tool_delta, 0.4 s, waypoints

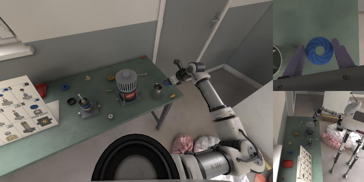R 213 509 499, -33 84 44, 80 0 60, 51. Base. Camera 596, 0 78 63, 100 0 0

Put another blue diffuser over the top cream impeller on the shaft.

R546434361469501547490 B500500500
